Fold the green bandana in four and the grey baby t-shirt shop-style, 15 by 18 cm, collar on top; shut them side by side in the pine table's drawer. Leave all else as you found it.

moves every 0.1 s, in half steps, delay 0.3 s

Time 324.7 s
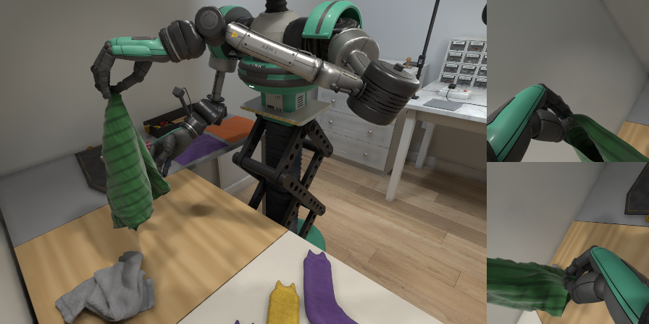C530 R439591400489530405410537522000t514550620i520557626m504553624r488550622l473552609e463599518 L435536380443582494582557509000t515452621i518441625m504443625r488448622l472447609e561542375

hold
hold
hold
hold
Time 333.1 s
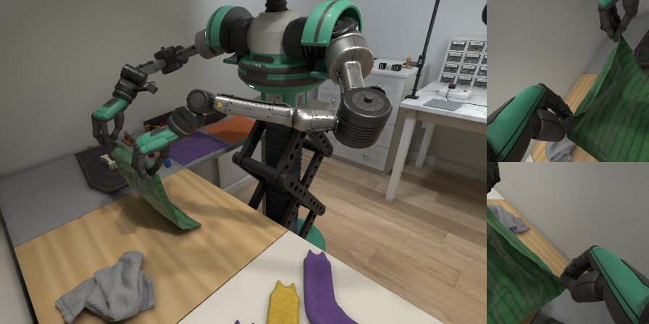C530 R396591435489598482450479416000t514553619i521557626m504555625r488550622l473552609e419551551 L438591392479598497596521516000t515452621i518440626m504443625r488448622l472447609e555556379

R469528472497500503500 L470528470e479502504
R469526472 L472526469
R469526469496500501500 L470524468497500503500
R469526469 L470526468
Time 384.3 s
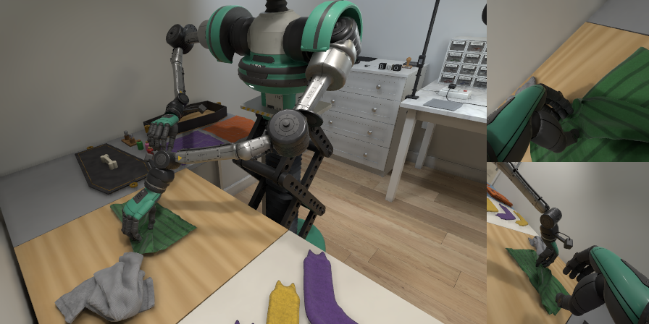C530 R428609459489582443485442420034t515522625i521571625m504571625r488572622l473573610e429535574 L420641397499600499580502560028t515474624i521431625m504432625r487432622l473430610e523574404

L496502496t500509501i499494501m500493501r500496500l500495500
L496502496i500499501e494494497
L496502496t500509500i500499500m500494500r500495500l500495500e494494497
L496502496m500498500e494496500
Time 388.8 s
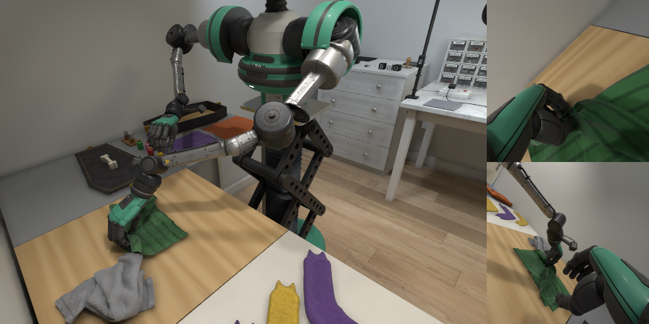C530 R428609459489582443485442420034t515522625i521571625m504571625r488572622l473573610e429535574 L412641392498600498580503560002t517456620i520440624m504437624r487438622l472437609e515570408

Li500499500l500501500
Ll500501500
Lr500501500
Lt500501500
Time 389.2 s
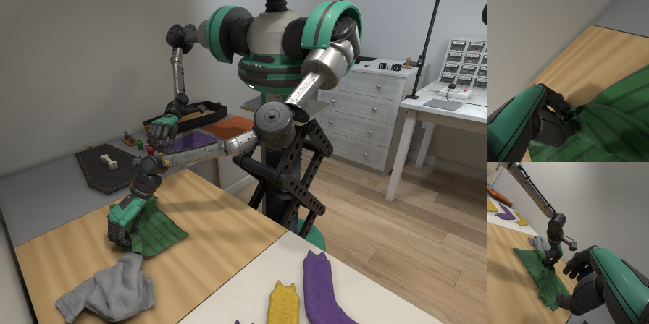C530 R428609459489582443485442420034t515522625i521571625m504571625r488572622l473573610e429535574 L412641392498600498580503560009t516462623i521439625m504437625r487441622l472439609e515570408

Lt500502500
Lt500504500i500498500m500499500r500497500l500498500
L500498500t500507501i500496501m500497501r500493500l500494500
Lt500509501i500495501m500496501r500491500l500491500
Li500496500
hold
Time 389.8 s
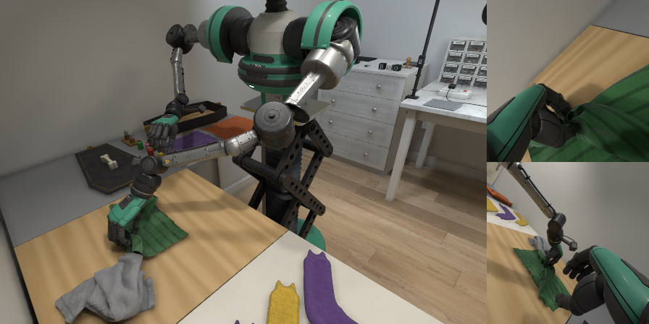C530 R428609459489582443485442420034t515522625i521571625m504571625r488572622l473573610e429535574 L412641392498600498580503560014t515466624i521437625m504436625r487440622l472438609e515570408

hold
Lt500502500
hold
L500496500
L500492500
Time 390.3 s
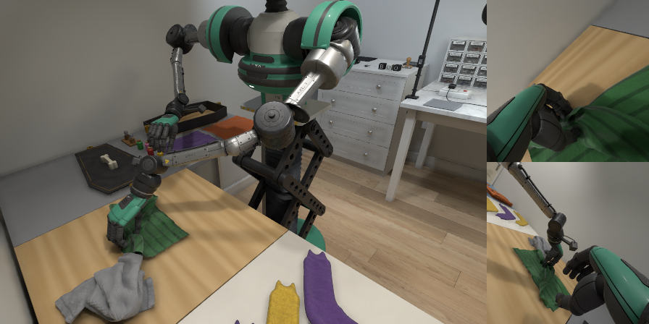C530 R428609459489582443485442420034t515522625i521571625m504571625r488572622l473573610e429535574 L412641392498600498580503560026t515474624i521433625m504433626r487433622l472430609e515570408

L501488499
L503484500t500503500i500497500m500496500r500496500l501496500
L503480500500502503500i500496500
L504476501500506503500
L510470501499510501500l500499500
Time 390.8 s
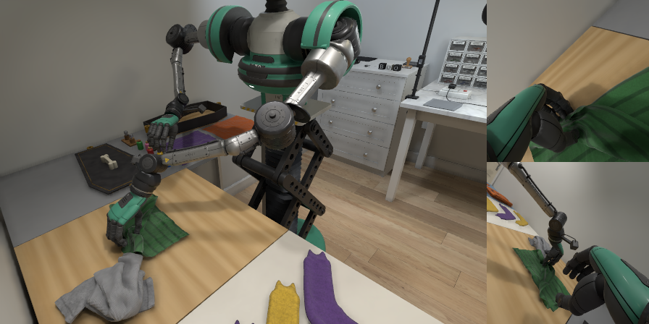C530 R428609459489582443485442420034t515522625i521571625m504571625r488572622l473573610e429535574 L412639391498600498580503560027t515475624i521432625m504433626r487432622l472430609e516569407

L516462501499512501500
L520460500499512501500
L523466500500512503500e535492464
L524476501500514503500
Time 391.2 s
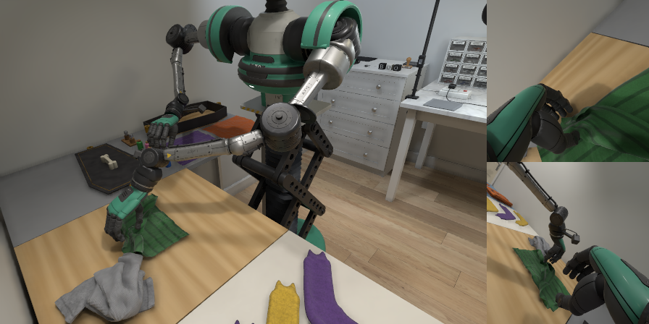C530 R428609459489582443485442420034t515522625i521571625m504571625r488572622l473573610e429535574 L413634392496600497582505557033t515477624i521429625m504429626r487429622l473426609e519569404

L528488503499516501500
L534494503499518501500
L538498501499520501500
L544500501501520501500
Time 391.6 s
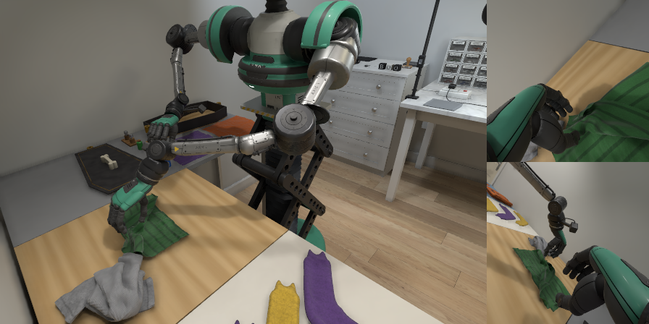C530 R428609459489582443485442420034t515522625i521571625m504571625r488572622l473573610e429535574 L418628392494600497587507549034t515477624i521429625m504429626r487429622l473426609e526568397

L550502501501522501500
L557502503501522501500
L561500504500520500500
L566502504500520500500
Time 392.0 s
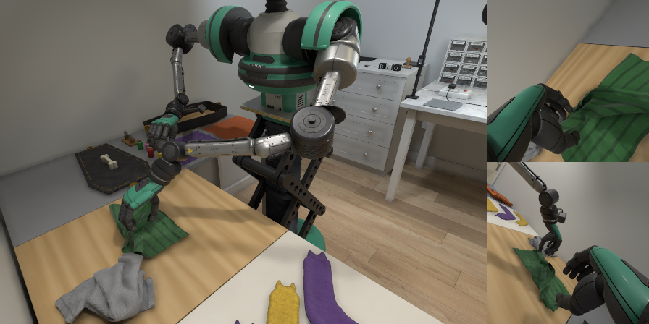C530 R428609459489582443485442420034t515522625i521571625m504571625r488572622l473573610e429535574 L426627392492600497593508537034t515477624i521429625m504429626r487429622l473426609e535568392

L571504502500520500500e571482474
L576504502501522501500e575478476
L576502502500520503500e573476480
L575504504500518500500
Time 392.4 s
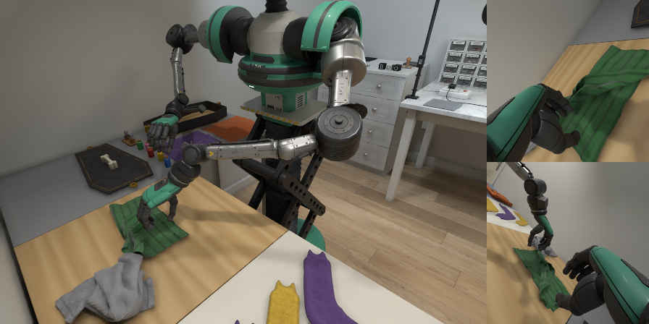C530 R428609459489582443485442420034t515522625i521571625m504571625r488572622l473573610e429535574 L438628393491600498597509522034t515477624i521429625m504429626r487429622l473426609e548567387

L566502504500516500500
L551502503500512500500
L537502503500508500500
L518502501501504499500
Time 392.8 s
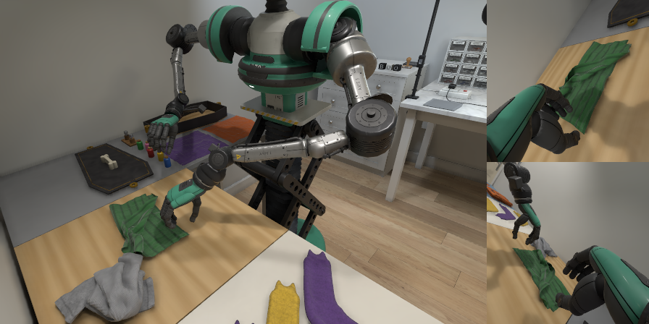C530 R428609459489582443485442420034t515522625i521571625m504571625r488572622l473573610e429535574 L453628393490599499599510509034t515477624i521429625m504429626r487429622l473426609e562563382

hold
hold
hold
L499500499t500501500r500499500
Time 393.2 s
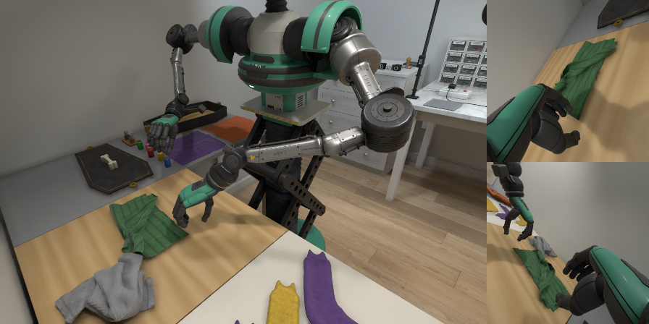C530 R428609459489582443485442420034t515522625i521571625m504571625r488572622l473573610e429535574 L460629394490599499599510504034t515477624i521429625m504429626r487429622l473426609e570560382

L486508497501502499500i500499500m500499500l500499500
L473518496500504497500
L465524496500506494500t500501500l500499500
L466524495499506493500
L473522496500504494500
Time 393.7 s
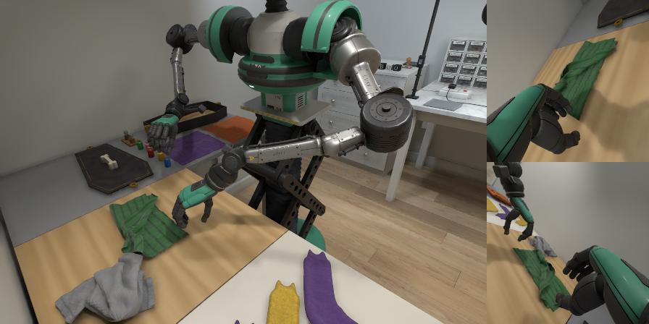C530 R428609459489582443485442420034t515522625i521571625m504571625r488572622l473573610e429535574 L458630394490600500599510503035t515478624i521428625m504428626r487428622l473426609e566561382

L482518496500504494500
L490516499
L496516499500502497500
L500518500
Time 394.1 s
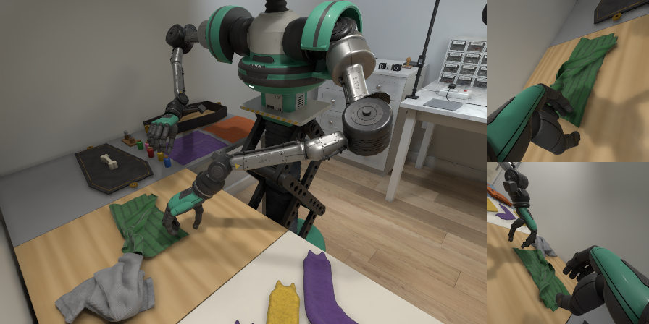C530 R428609459489582443485442420034t515522625i521571625m504571625r488572622l473573610e429535574 L452634393494600500600506500036t515478624i521428625m504428626r487428622l473425609e560562382

L500514500
L500512500
L501512499
L500510500
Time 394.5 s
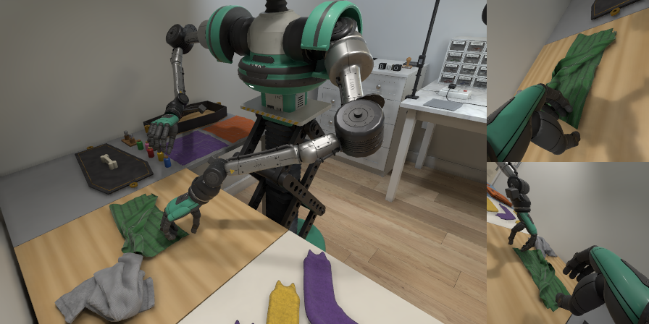C530 R428609459489582443485442420034t515522625i521571625m504571625r488572622l473573610e429535574 L451638392497600501600503499036t515479624i521428625m504428626r487428622l473425609e557563383

L500508500
L500504500
hold
hold
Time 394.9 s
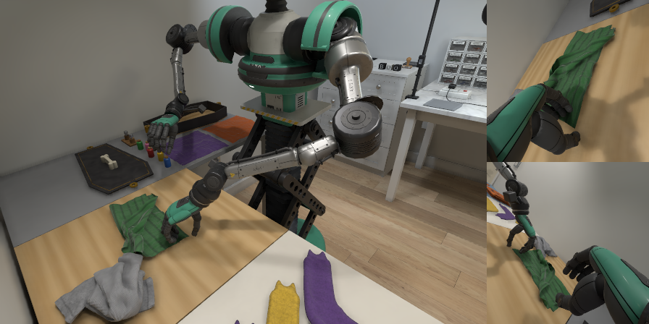C530 R428609459489582443485442420034t515522625i521571625m504571625r488572622l473573610e429535574 L451640392497600500600503499036t515479624i521428625m504428626r487428622l473425609e556564383

L503498500499500510500
L503494500500500520500
L506494500500500525500
L506494500500500525500
L506496500500500523500
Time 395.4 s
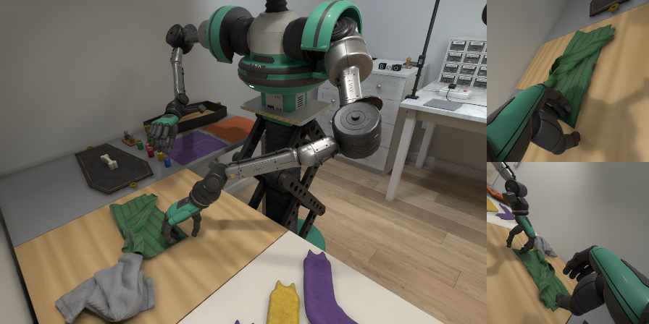C530 R428609459489582443485442420034t515522625i521571625m504571625r488572622l473573610e429535574 L451641392495600500600505499036t515479624i521428625m504428626r487428622l473425609e557565384

L504496501500500520500
L503498500501500513500
L501500501500500506500
hold
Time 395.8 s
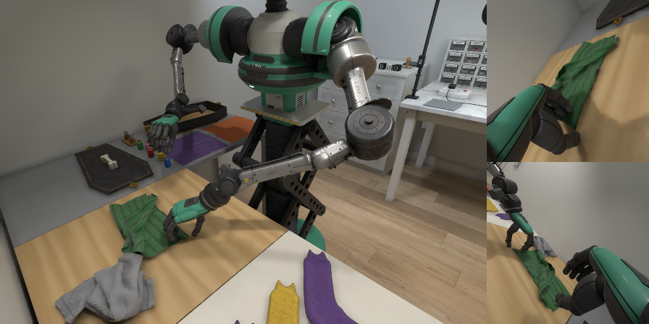C530 R428609459489582443485442420034t515522625i521571625m504571625r488572622l473573610e429535574 L452639392478598500598522499036t515479624i521428625m504428626r487428622l473425609e564567385

hold
L500500500
hold
hold
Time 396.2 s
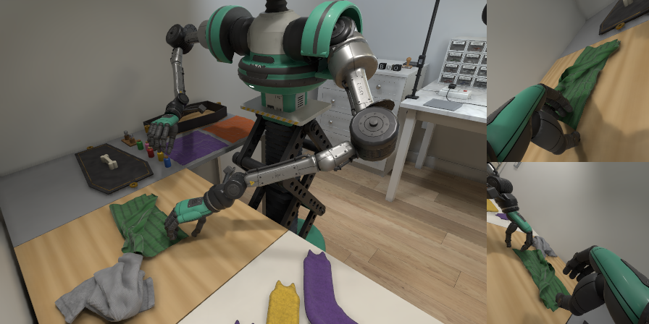C530 R428609459489582443485442420034t515522625i521571625m504571625r488572622l473573610e429535574 L452639392473596500596527499036t515479624i521428625m504428626r487428622l473425609e566568386

L499498499500500489500
L497498500500500477500
L494500500500500472500
L494504500500500469500
L496504499500500469500e450480490
L496502501500500472500
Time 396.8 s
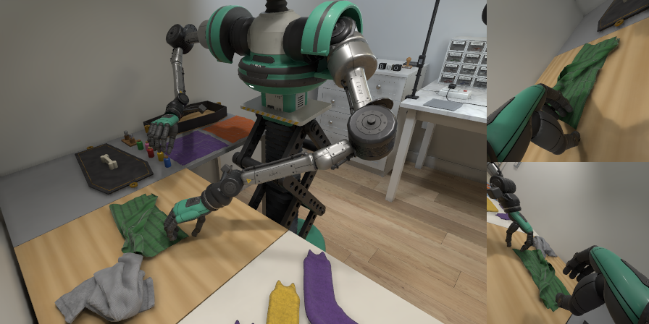C530 R428609459489582443485442420034t515522625i521571625m504571625r488572622l473573610e429535574 L452639392479598500598521499036t515478624i521428625m504428626r487428622l473425609e564566384

L497502500500500480500
L497504500500500489500
hold
hold
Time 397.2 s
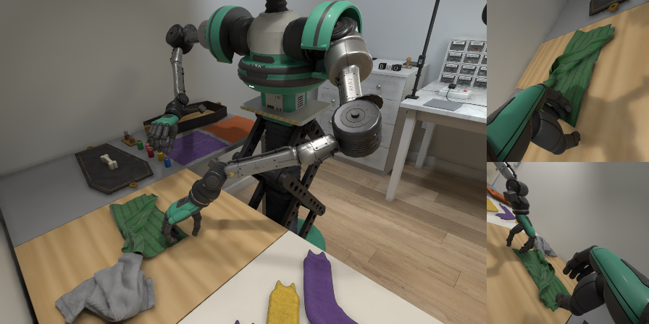C530 R428609459489582443485442420034t515522625i521571625m504571625r488572622l473573610e429535574 L452640392500600500600500499036t515478624i521428625m504428626r487428622l473425609e555563383

Lm500499500
hold
hold
L507500504500498500500
L516500507
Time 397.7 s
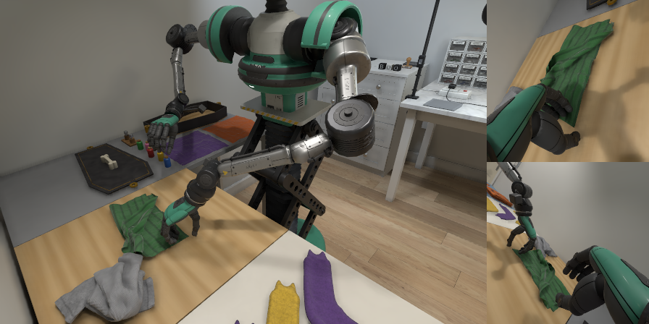C530 R428609459489582443485442420034t515522625i521571625m504571625r488572622l473573610e429535574 L451641392505600500600495499036t515479624i521428625m504428625r487428622l473425609e552563383

L526500511500496500500
L534500514500494500500
L541500518500492500500
L545500520500492500500
L548500522500492500500
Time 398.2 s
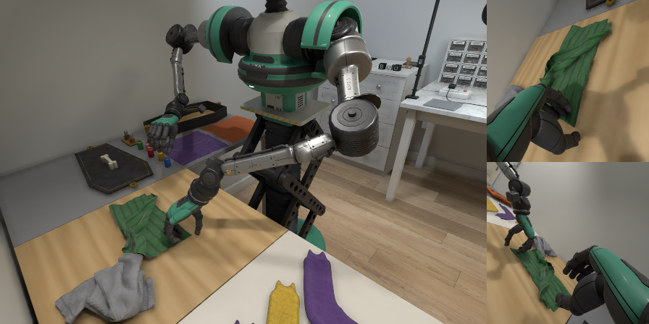C530 R428609459489582443485442420034t515522625i521571625m504571625r488572622l473573610e429535574 L454641394505600500600495500036t515479624i521428625m504427625r487428622l473425609e555563383

L550500524501492499500
L550500524501492499500
L547500524500492500500
L547500524500492500500
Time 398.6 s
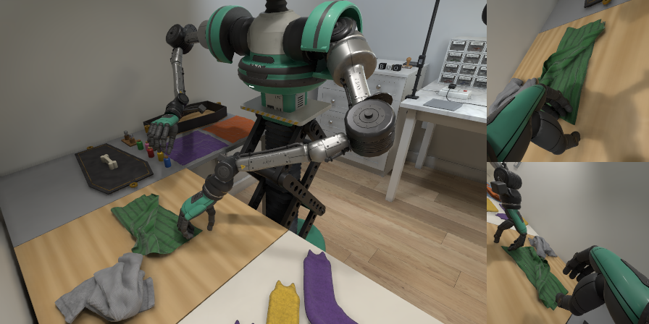C530 R428609459489582443485442420034t515522625i521571625m504571625r488572622l473573610e429535574 L463640397505600500600495506036t515479624i521427625m504427625r487428622l473425609e564563383

L547500524500490500500
L547502524500490500500e535492504
L548502525500492497500
L548502525500492497500
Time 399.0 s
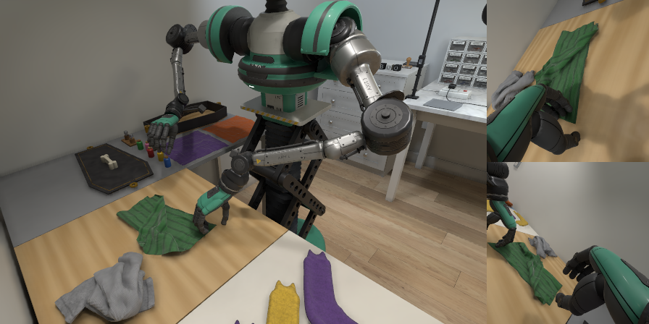C530 R428609459489582443485442420034t515522625i521571625m504571625r488572622l473573610e429535574 L473640402504600501599495512036t515479624i521427625m504427625r487428622l473425609e572563384

L547502527501492499500
L548502525500490500500
L548502525500490500500
L547502527500492500500
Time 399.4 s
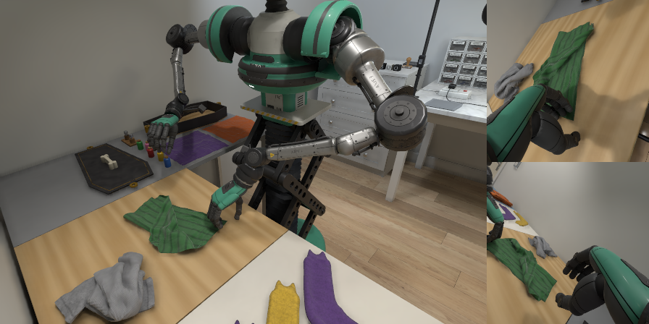C530 R428609459489582443485442420034t515522625i521571625m504571625r488572622l473573610e429535574 L482640407505600501598495518036t515479624i521427625m504427625r487428622l473425609e580562385

L547502527501492499500i500501500
L548502528501492499500
L547502527501490499500m500501500
L543502525499492499500
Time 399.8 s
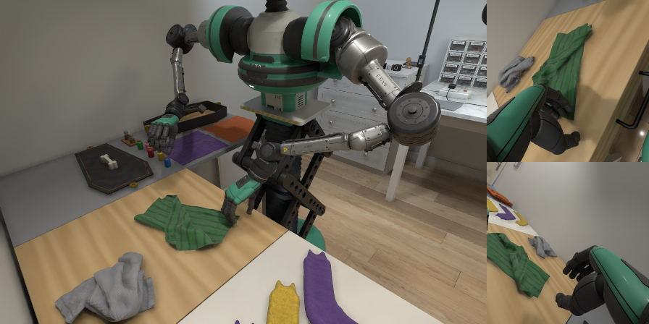C530 R428609459489582443485442420034t515522625i521571625m504571625r488572622l473573610e429535574 L491640412504600501597496524036t515479624i521427625m504427625r487428622l473425609e587561387

L537502522499492499500
L528502517i501500500
L520502511501496499500
L510502507m500499500
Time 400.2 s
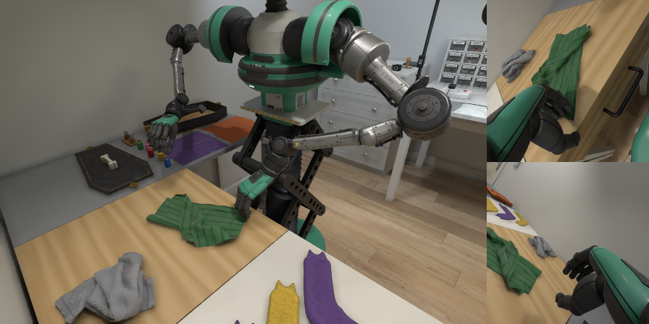C530 R428609459489582443485442420034t515522625i521571625m504571625r488572622l473573610e429535574 L500640418504600502595495530036t515479624i521428625m504428625r487428622l473425609e593559389

hold
hold
hold
L501498499499502501500i499501500
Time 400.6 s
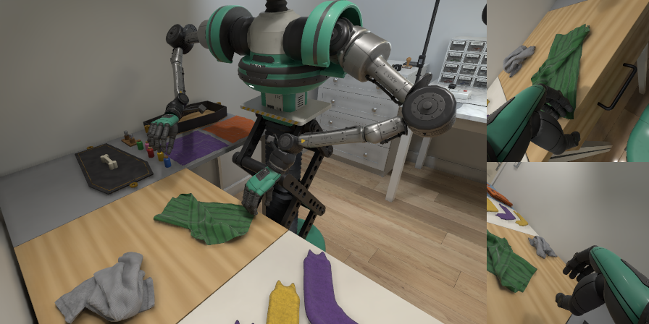C530 R428609459489582443485442420034t515522625i521571625m504571625r488572622l473573610e429535574 L505640420505600502594495533036t515479624i522428625m504428625r487428622l473425609e596558390

L500492497
L499484496497504506500
L497476494497506508500
L500470494497508511500i500499500
L500468494497508511500
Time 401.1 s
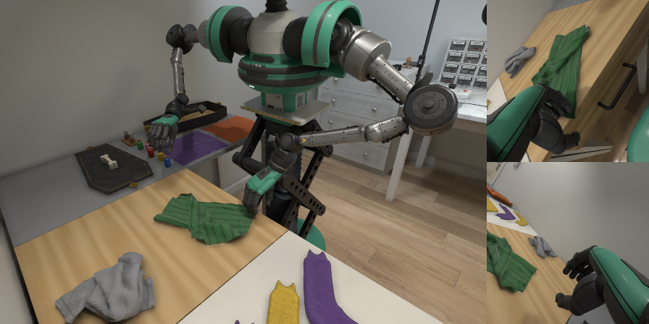C530 R428609459489582443485442420034t515522625i521571625m504571625r488572622l473573610e429535574 L505639420504600501595496532036t515479624i521428625m504427625r487428622l473425609e597558390

L500470494497506511500
L500474494497506508500
L500480497499504507500
L500486497499504504500
